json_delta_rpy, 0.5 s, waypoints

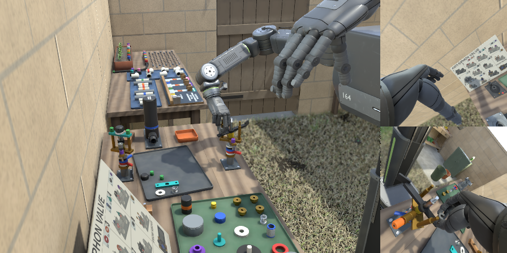R 396 -346 1009, 7 2 -100, -20 98 0, 10, tips 14 28 104, 20 50 105, 5 51 104, -8 35 47, -18 35 42. L 542 338 1389, 0 0 -100, -100 0 0, 81, tips 13 10 103, 18 -89 104, 3 -90 105, -11 -90 102, -24 -88 86. Base. Camera 814 706 1522, -25 -88 -40, -96 29 -3

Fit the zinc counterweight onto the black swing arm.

{"right": {"position": {"x": -6.0, "y": 16.3, "z": -1.7}, "rotation": {"roll": 0.0, "pitch": 0.1, "yaw": 16.2}, "grip": 0.00, "thumb": {"thumb_x": -0.2, "thumb_y": 11.7, "thumb_z": -3.9}, "index": {"index_x": -1.3, "index_y": -5.7, "index_z": -1.8}, "middle": {"middle_x": 0.1, "middle_y": -3.2, "middle_z": -1.5}, "ring": {"ring_x": -0.5, "ring_y": 0.5, "ring_z": 0.0}, "little": {"little_x": 0.3, "little_y": 0.0, "little_z": -0.1}}, "left": {"position": {"x": 0.5, "y": 0.6, "z": -0.2}, "rotation": {"roll": -0.1, "pitch": 0.0, "yaw": 0.0}}}
